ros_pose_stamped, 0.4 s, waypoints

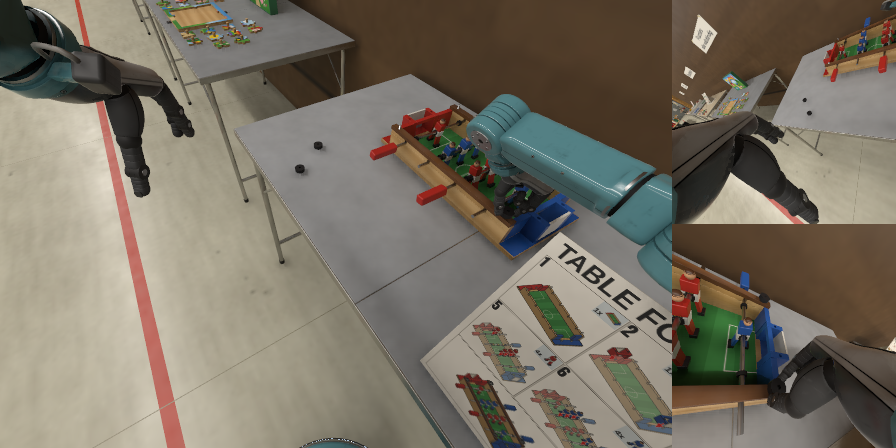R 596 -312 98, 0 0 -100, -7 -100 0, 10, tips 14 28 124, 16 61 125, 6 44 63. L 448 245 319, -3 0 -100, -100 0 3, 96, tips 15 12 123, 21 -106 124, 4 -106 125. Base. Camera 161 7 555, 63 5 -77, 8 -100 0
right_pose: {position: {x: 0.5960, y: -0.3118, z: 0.0981}, orientation: {x: -0.999, y: 0.035, z: 0.000, w: 0.002}}
right_gripper: {position: 0.0096}
right_thumb: {thumb_x: 0.0144, thumb_y: 0.0281, thumb_z: 0.1242}
right_index: {index_x: 0.0156, index_y: 0.0614, index_z: 0.1251}
right_middle: {middle_x: 0.0064, middle_y: 0.0438, middle_z: 0.0630}
left_pose: {position: {x: 0.4478, y: 0.2448, z: 0.3185}, orientation: {x: 0.707, y: -0.707, z: -0.009, w: 0.009}}
left_gripper: {position: 0.0960}
left_thumb: {thumb_x: 0.0152, thumb_y: 0.0120, thumb_z: 0.1231}
left_index: {index_x: 0.0212, index_y: -0.1057, index_z: 0.1242}
left_middle: {middle_x: 0.0041, middle_y: -0.1062, middle_z: 0.1253}
base: {forward: 0.0000, left: 0.0000, turn_left: 0.000}

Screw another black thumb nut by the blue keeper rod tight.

right_pose: {position: {x: 0.5949, y: -0.3117, z: 0.0981}, orientation: {x: -0.993, y: 0.118, z: 0.001, w: 0.002}}
right_gripper: {position: 0.0000}
right_thumb: {thumb_x: 0.0187, thumb_y: 0.0531, thumb_z: 0.1162}
right_index: {index_x: 0.0195, index_y: 0.0396, index_z: 0.1160}
right_middle: {middle_x: 0.0064, middle_y: 0.0448, middle_z: 0.0630}
left_pose: {position: {x: 0.4476, y: 0.2445, z: 0.3187}, orientation: {x: 0.707, y: -0.707, z: -0.009, w: 0.009}}
